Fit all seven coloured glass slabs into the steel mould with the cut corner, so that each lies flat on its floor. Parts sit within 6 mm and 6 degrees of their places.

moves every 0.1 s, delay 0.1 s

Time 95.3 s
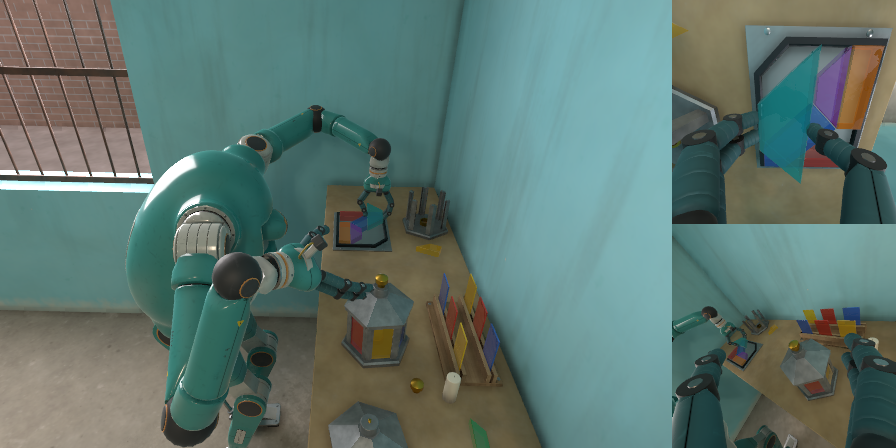C532 R506619408568535565552541425126t500425646i512574647m488574647e441668358 L538683560500600500401500513050t500533645i512467647m488467647e485616614

L498506476500537500500e514504491
L498506478500535500500e513503491
L498506482500528500500e510504493
L498506488500520500500
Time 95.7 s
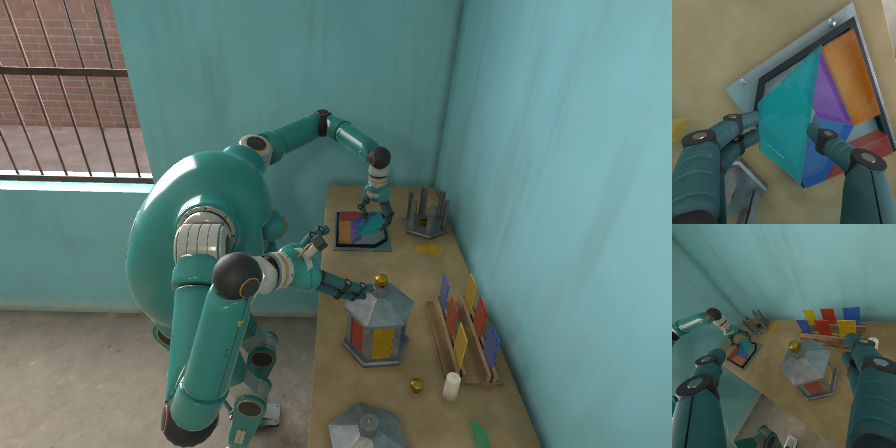C532 R506619408568535565552541425126t500425646i512574647m488574647e441668358 L537686550500600500422500562050t500533645i512467647m488467647e491619610

L499505494500511500500
L500502498
hold
L500500500
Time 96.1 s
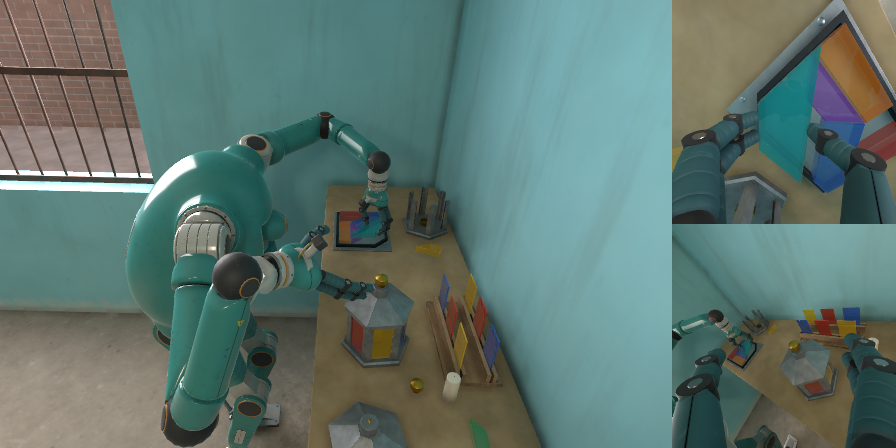C532 R506619408568535565552541425126t500425646i512574647m488574647e441668358 L537688548500600500431500573050t500533645i512467647m488467647e493620608

hold
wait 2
L500500500
L501501501501500500500
L501503501
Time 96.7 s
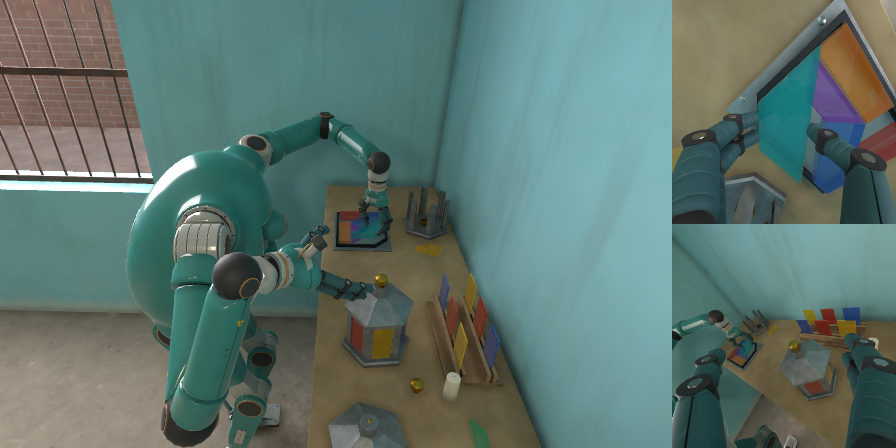C532 R506619408568535565552541425126t500425646i512574647m488574647e441668358 L537689548500600500431500573050t500533645i512467647m488467647e493620608

L501503501501500500500
L500504500
L500504500
L499504500
